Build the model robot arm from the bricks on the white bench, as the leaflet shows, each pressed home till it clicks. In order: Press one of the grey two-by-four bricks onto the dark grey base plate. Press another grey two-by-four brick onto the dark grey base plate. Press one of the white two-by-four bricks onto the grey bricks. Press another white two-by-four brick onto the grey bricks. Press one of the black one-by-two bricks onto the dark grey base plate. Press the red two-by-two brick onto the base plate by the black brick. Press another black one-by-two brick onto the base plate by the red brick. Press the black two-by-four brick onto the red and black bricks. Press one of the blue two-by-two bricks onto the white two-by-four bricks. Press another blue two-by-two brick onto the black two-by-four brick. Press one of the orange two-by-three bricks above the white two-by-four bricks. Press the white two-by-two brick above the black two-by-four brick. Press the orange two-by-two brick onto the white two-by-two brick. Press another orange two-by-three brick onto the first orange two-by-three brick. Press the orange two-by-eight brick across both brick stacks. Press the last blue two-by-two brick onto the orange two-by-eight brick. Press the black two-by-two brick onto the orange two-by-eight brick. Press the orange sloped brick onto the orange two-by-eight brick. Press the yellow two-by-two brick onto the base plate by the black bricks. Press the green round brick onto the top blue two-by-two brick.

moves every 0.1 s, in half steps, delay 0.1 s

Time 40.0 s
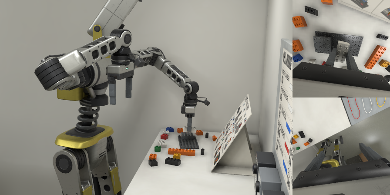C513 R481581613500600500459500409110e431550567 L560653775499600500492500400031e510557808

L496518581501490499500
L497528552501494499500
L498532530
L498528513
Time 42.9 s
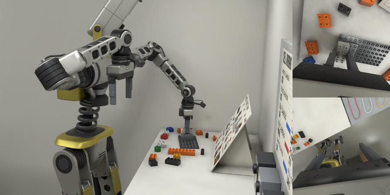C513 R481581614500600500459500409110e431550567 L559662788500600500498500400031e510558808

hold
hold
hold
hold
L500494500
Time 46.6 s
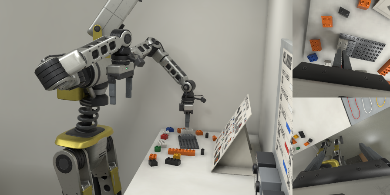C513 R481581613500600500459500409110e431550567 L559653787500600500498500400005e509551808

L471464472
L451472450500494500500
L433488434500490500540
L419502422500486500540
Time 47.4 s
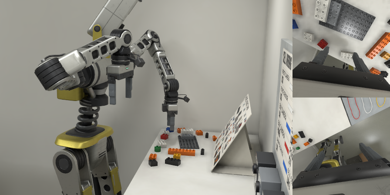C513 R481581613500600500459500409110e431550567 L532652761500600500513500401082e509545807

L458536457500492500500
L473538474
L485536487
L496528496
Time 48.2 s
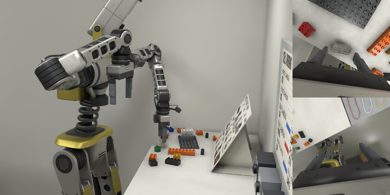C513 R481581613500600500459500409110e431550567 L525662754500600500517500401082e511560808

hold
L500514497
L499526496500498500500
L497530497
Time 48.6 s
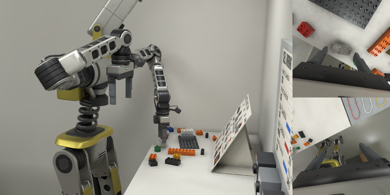C513 R481581613500600500459500409110e431550567 L525664754500600500517500401082e511563808

L499526499
L500518500
L500510500
L500504500
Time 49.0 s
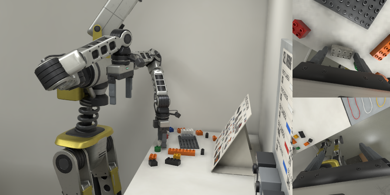C513 R481581613500600500459500409110e431550567 L525669754500600500517500402082e511568808

hold
L500500500500500500470
hold
hold
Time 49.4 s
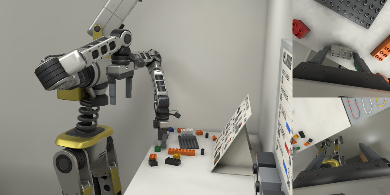C513 R481581613500600500459500409110e431550567 L525669754500600500517500402063e511568808

hold
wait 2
L501488501
L506474503500498500500
L518456511500486500500
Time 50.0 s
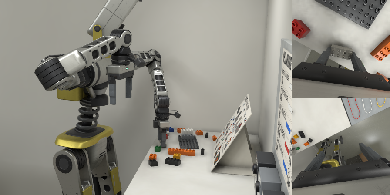C513 R481581613500600500459500409110e431550567 L525667754500600500518500402063e511565808

L535446522500470500500
L551452537500446500500
L562466546500424500500
L568478549500412500500
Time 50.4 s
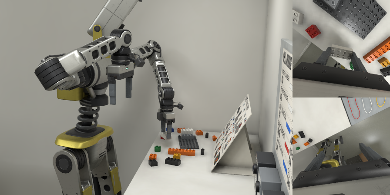C513 R481581613500600500459500409110e431550567 L533657760500600500546500411063e510552808

L568482549500408497500
L568486549500406497500
L568488549500410500500
L565498546500424500500
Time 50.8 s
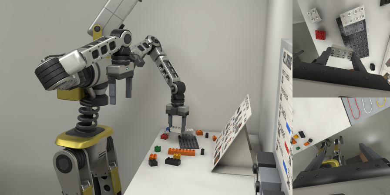C513 R481581613500600500459500409110e431550567 L549653772500600500595500468063e509550808

L558510542501440499500
L540526531501466499500
L525534518501488499500
L511532509
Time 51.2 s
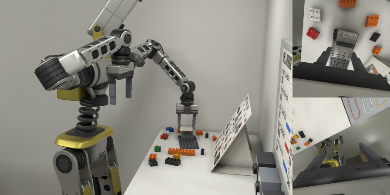C513 R481581613500600500459500409110e431550567 L558657778500600500600500497063e510558808

L503522503500500500500
hold
hold
hold
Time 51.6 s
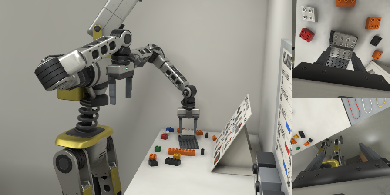C513 R481581613500600500459500409110e431550567 L559660779500600500600500497063e511560808

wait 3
L501502501
L503502506
hold
L500502503
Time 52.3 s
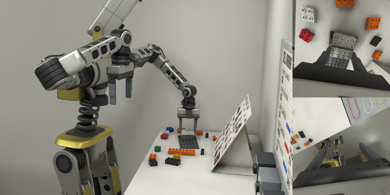C513 R481581613500600500459500409110e431550567 L559661780500600500600500497063e511560808

L500504500
L500506500
L500512500
L500520500
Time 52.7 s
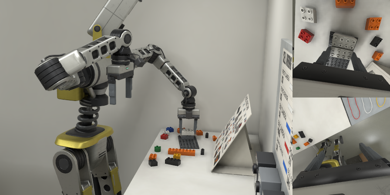C513 R481581613500600500459500409110e431550567 L559661780500600500600500497063e511561808

L500530500
L500536500
L500538500
hold
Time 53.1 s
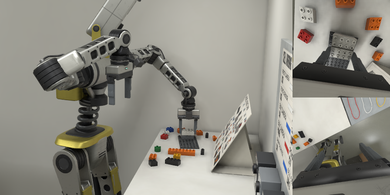C513 R480581613500600500459500409110e431550567 L559662779500600500600500497063e511562808

hold
L500514500
L500498500
L500496500
L500496500
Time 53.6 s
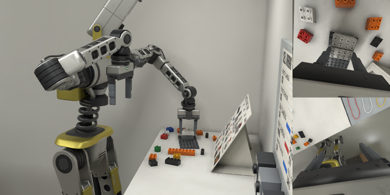C513 R481581614500600500459500409110e431550567 L560662780500600500600500497063e511561808

hold
L501500501
L501502501
L500506500
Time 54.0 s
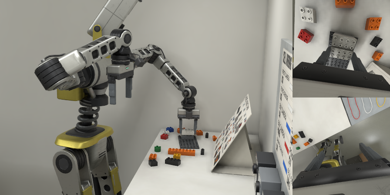C513 R481581613500600500459500409110e431550567 L560662780500600500600500497063e511561808

L499514499
L499520501
L499530501
L499538501
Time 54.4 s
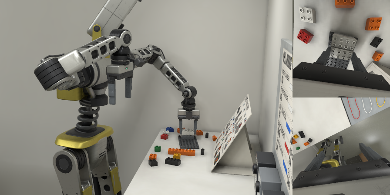C513 R480581613500600500459500409110e431550567 L560662780500600500600500497063e511562808

hold
hold
hold
hold
L499518501
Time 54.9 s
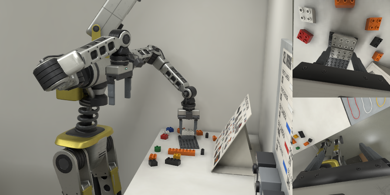C513 R480582613500600500459500409110e431550567 L560662780500600500600500497063e511563808

L499500501
L497496500
hold
hold
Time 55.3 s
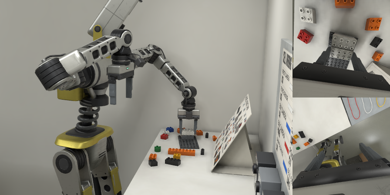C513 R481581613500600500459500409110e431550567 L559662780500600500600500497063e511561808

hold
L501504501500498500500
L500506500
L500508500
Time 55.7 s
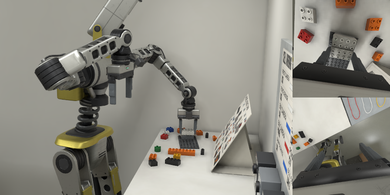C513 R481581613500600500459500409110e431550567 L559662780500600500600500498063e511561808

L500510500
L500514500
L500518500
L500520500
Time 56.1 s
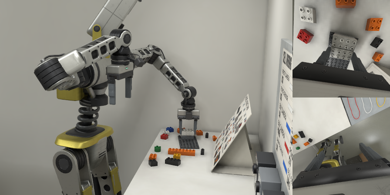C513 R480581613500600500459500409110e431550567 L559662780500600500600500498063e511562808

hold
hold
L500508500
L500496500
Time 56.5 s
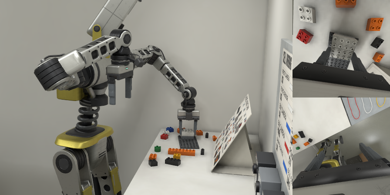C513 R481581613500600500459500409110e431550567 L559663780500600500600500498063e511562808

hold
L499496499500500500519
hold
hold
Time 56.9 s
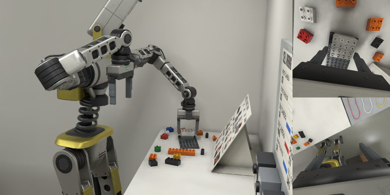C513 R481581613500600500459500409110e431550567 L559662780500600500600500498082e511562808

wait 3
L501494501
L501486501
L500476500
L500470500
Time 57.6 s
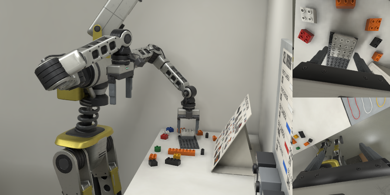C513 R481581613500600500459500409110e431550567 L559660780500600500600500498082e511559808

L500474500
L500482500
L500494500
L500502500
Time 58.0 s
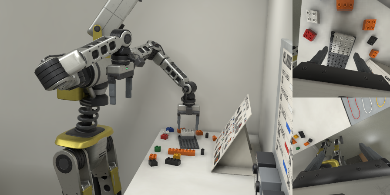C513 R481581613500600500459500409110e431550567 L559655780500600500600500498082e510556808

L499506501
hold
hold
L500500500500500500460
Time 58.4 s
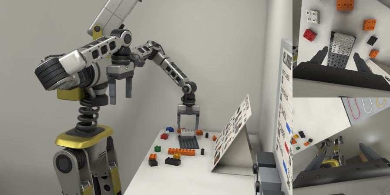C513 R481581613500600500459500409110e431550567 L559656780500600500600500498082e510556808

L500500500500500500460
L500500500500500500460
L500500500500500500461
hold
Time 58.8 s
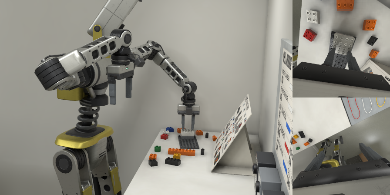C513 R481581613500600500459500409110e431550567 L559656780500600500600500498008e510556808

hold
hold
L500506500
L500512500
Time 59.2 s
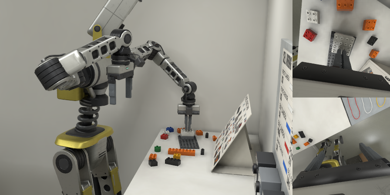C513 R481581613500600500459500409110e431550567 L559656780500600500600500498004e510557808

L500522500
L500528500
L500528500
L500536500
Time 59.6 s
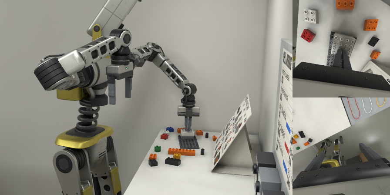C513 R480581613500600500459500409110e431550567 L559658780501600500600499498004e511559808

L500538500
hold
hold
L500520500
L500502500
